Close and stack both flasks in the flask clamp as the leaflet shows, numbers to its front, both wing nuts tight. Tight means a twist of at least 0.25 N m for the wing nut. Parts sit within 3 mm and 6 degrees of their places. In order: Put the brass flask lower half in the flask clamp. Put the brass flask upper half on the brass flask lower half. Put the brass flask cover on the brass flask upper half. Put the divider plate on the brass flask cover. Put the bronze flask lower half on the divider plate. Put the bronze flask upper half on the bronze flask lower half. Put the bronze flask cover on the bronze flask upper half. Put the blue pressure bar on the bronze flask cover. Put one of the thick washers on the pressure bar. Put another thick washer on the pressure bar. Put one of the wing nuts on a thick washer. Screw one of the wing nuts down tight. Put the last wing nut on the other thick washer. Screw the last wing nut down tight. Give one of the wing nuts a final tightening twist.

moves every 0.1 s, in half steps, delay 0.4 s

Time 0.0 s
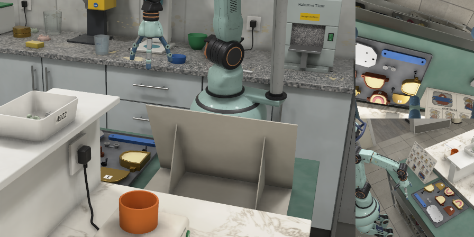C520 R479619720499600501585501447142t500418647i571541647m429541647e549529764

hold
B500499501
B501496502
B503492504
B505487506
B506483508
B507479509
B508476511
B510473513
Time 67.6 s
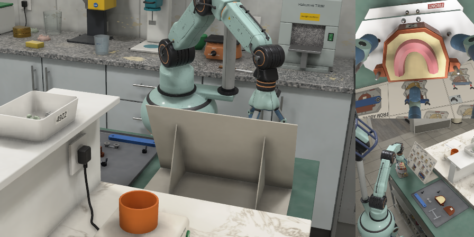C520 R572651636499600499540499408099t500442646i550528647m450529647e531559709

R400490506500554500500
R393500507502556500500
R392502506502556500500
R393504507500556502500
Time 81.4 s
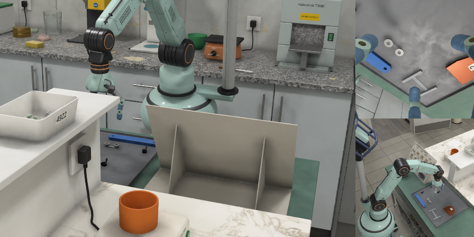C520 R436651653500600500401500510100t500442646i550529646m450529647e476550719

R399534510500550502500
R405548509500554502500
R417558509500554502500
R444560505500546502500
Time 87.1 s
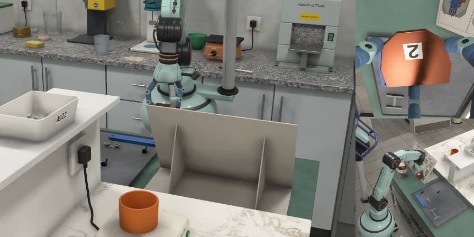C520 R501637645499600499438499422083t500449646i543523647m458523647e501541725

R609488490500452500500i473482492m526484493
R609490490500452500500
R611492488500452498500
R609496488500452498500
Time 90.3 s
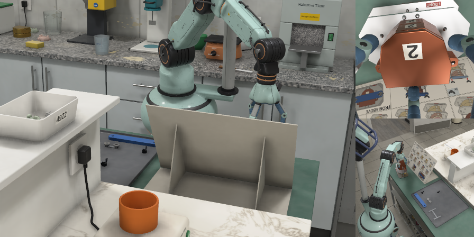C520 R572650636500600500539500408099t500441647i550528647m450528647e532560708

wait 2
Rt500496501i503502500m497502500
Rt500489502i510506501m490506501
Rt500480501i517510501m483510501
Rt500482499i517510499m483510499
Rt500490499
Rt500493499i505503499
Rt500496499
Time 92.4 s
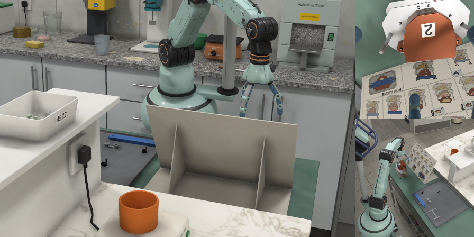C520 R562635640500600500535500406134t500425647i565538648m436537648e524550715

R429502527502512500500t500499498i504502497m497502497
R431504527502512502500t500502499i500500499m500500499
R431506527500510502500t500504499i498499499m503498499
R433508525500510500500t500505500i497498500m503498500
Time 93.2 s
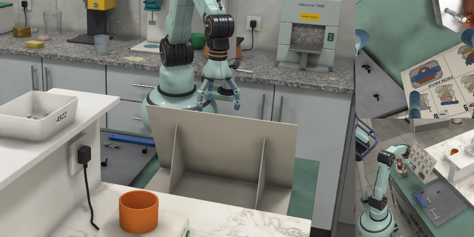C520 R531636653500600499518499402119t500433647i560534647m442534647e509539729

R433518525500512500500t500503500i496498500m504497500
R433520525500512502500t500498500i496498500m504497500
R435522526500510502500i496498500m504497500
R435522526502510502500i496498500m504498500
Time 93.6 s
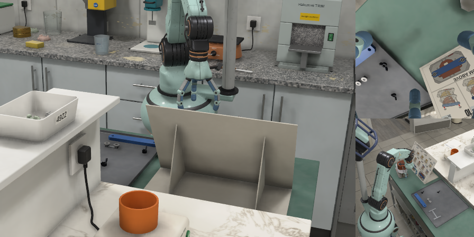C520 R516639659500600500509500400111t500436647i556532647m446531647e504536734

R433524525502512502500i496498500m504498500
R433526523500512500500i496497500m504498500
R435526526500512500500i496497500m504498500
R437526524500512502500i496497500m504498500
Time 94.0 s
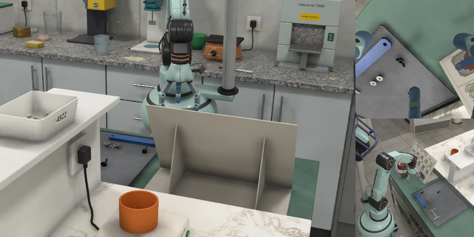C520 R502644665500600500501500400105t500434647i551530647m451528647e500535738

R440528522500512502500i496498500m504498500
R441532523500512502500i496498500m504497500
R444534521500512502500i496498500m504497500
R446536519500512502500i496498500m504497500
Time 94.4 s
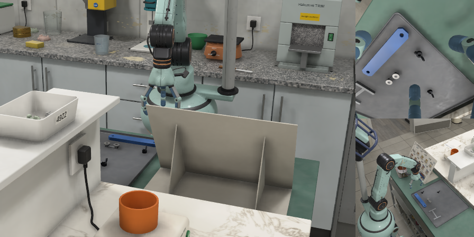C520 R487650670500600500491500400098t500434647i546527647m456526647e497535739

R452538518500510500500i496497500m504498498
R459542517502510500500i496497499m505498496
R463548514502512502500i496497498m504498495
R470552511500512502500i496498496m504498494
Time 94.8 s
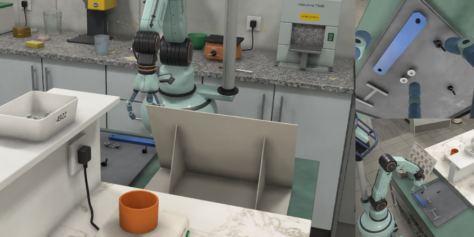C520 R475657675500600499482499402091t500433647i542524647m460523647e493536737

R481552507500510502500i495498494
R489548504500508502500t500503500i496498496m501499499
R496528501t500515500i493496500m507496499
R498510502500502500500t500511500i499499498m500500499
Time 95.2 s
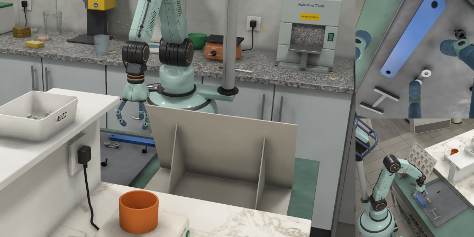C520 R467667678500600500474500403082t500433647i537521645m466520641e489539731

Rt500516500
Rt500512499m497502500
Rt500512496
Rt500509493i500500499m501500500
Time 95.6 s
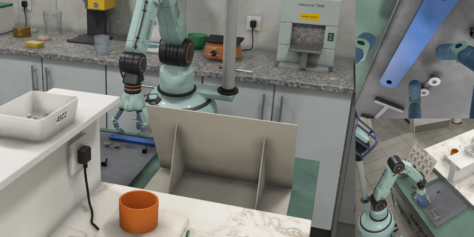C520 R466674679499600500471500404067t500445647i530518641m471517639e487542726

Rt500508500i491495497m510494497
R502504500t500501499i500501500m499500500
R502518500t500501497m497501501
R500532500
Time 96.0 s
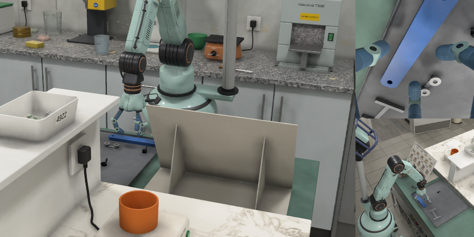C520 R466674679500600500470500404061t500458644i532518639m468519639e487542727

R500538500
R500536500t500502497i501500500m500501500
R500524500t500504498i496497498m505498498
R500514500t500502498i497498495m504498495
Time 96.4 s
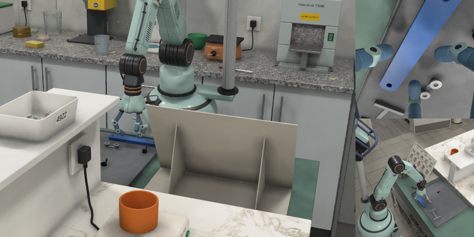C520 R466678679500600500471500404057t500463640i531519639m468518639e486544724

R500508500t500503498i499499500m501499500
R500506500t500507497i492495497m508495497
R500504500t500513494i483490492m516490492
Rt500514493i481489489m519489489
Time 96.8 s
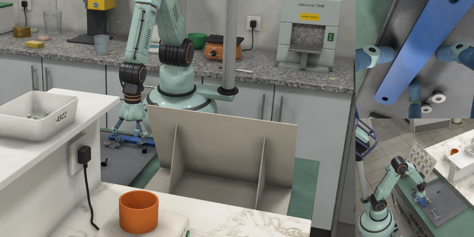C520 R466683679500600500471500404053t500466637i530517637m470517638e484547720

Rt500511495i490492494m511492494
Rt500518489i491488491m510489491
Rt500519488i491487490m509487490
Ri491486490
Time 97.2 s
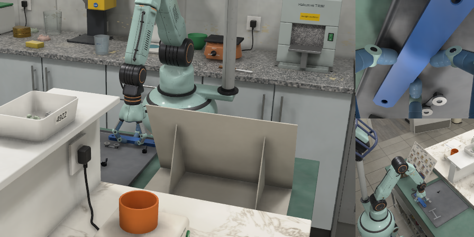C520 R466684679500600500471500404035t500469635i518514632m482514633e484547720

Rm507486490
Rt500519489i493485491m506485491
hold
Ri494485492m505485492
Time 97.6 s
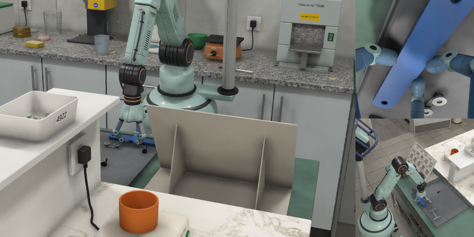C520 R466684679500600501471501404032t500470633i515514631m485514631e484547719

R500498500
R500488500
R500478500i489488489m511488489
R500472500
R500472500
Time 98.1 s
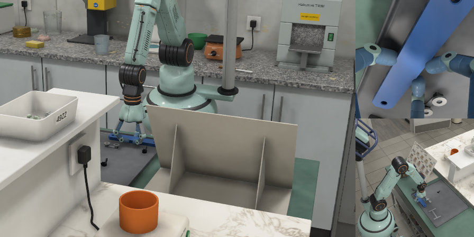C520 R466684679500600501471501404032t500469634i515514630m485514630e484547719

R500480500i493488492m507488492
Ri495488493m505488493
Ri494488493m506488493
hold
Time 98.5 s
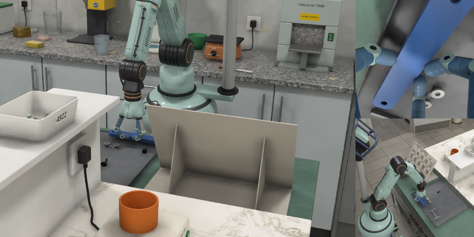C520 R466679679500600500471500404029t500469634i511514628m489514628e485545723

R500490500
R500470500
R502444498
R513420496500502500500
R528410490500504500500
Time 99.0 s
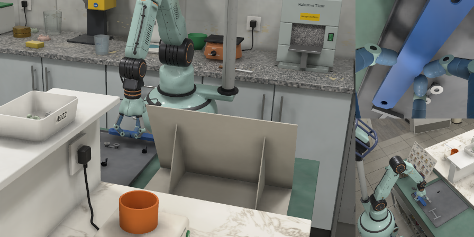C520 R466678679500600500471500404028t500470634i510515628m490515628e486544724

R550416480500504500500
R572430471500506498500
R583444465500506498500
R589452464500506498500
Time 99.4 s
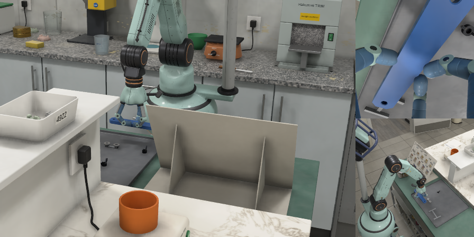C520 R469663678499600500469499405028t500470634i510515628m490515628e491538734

R591458464500506498500
R593462463498506498500
R594464461498506500500
R594466461500506500500
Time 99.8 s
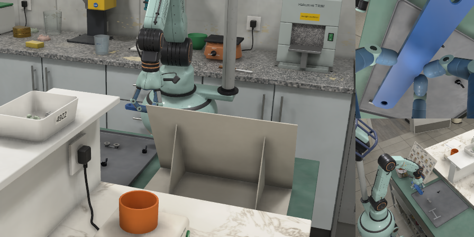C520 R486650671499600499465499406028t500470634i510515628m490515628e497535739

R596470461500506498500
R598472461
R598474461500504498500
R598478461500506498500
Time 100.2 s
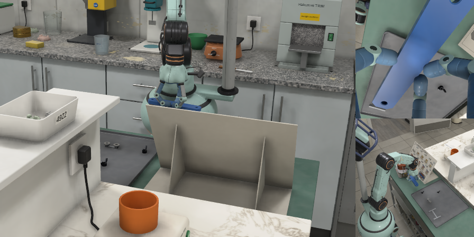C520 R506643662499600499461498408028t500470634i510515628m490515628e502535737

R598484459498506498500
R598488459498506498500
R600490460500506498500
R598494461500506498500
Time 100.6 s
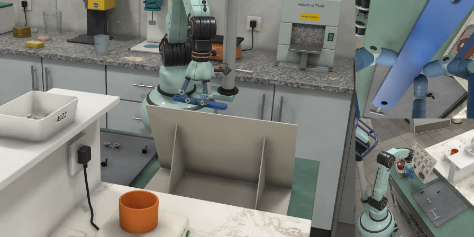C520 R527638653499600499457498410028t500470634i510515628m490515628e508538730

R598496461498506498500
R600500460498506500500
R596504461498504500500
R582514467498504498500
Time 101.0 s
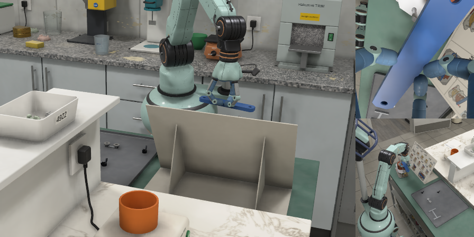C520 R548636644499600499453498412028t500470634i510515628m490515628e517545721

R548528482
R517534493
R500520498
hold
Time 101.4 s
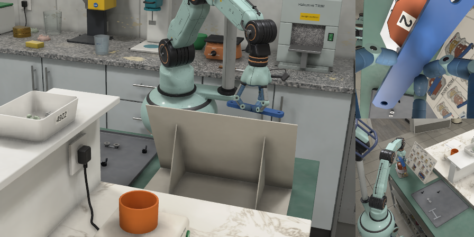C520 R568638635499600498449498414028t500470634i510515628m490515628e528555711

hold
R500500502498500502500
R500504502496502501500
R502506502
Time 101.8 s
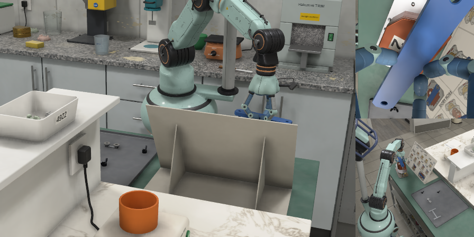C520 R570643634500600498449498414028t500470634i510515628m490515628e530558709

R500506502500500500500
R500506502
R500504500
hold
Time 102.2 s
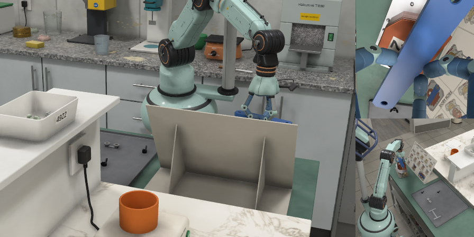C520 R570644634499600495448496415028t500470634i510515628m490515628e530557710

hold
hold
R498508502
R498518502
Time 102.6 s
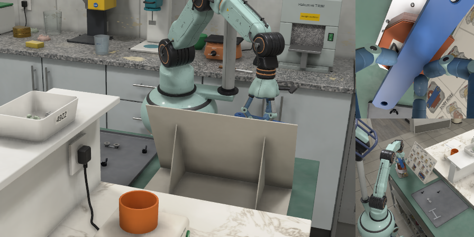C520 R570646634499600496449496414028t500470634i510515628m490515628e531558709

R500518502
R500512500
R500506500
hold
hold
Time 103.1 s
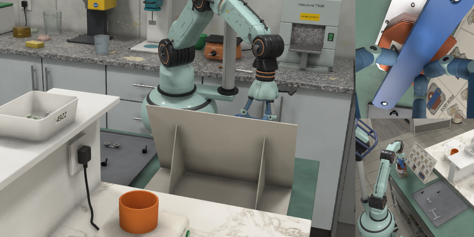C520 R570649634499600496449496414028t500470634i510515628m490515628e531558709

hold
hold
hold
hold
